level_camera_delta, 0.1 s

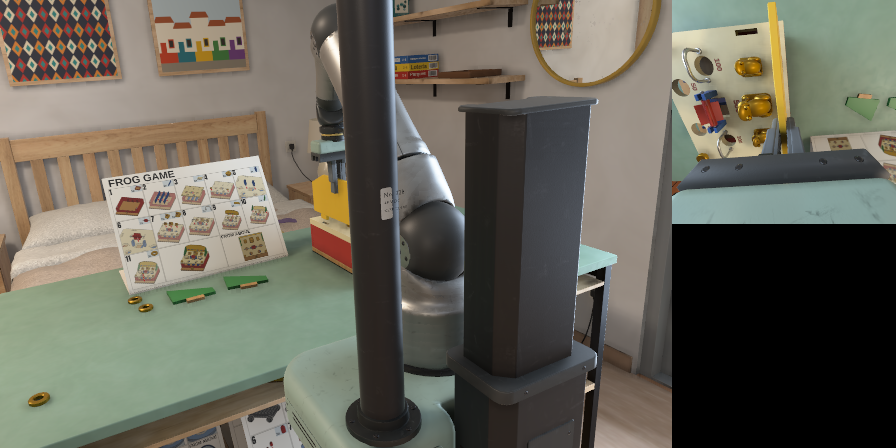R -15 292 1250, 0 100 0, -87 0 -50, 8. Base. Camera 502, -2 29 96, 100 7 0

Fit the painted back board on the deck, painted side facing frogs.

R500502500500500500493 B500500500
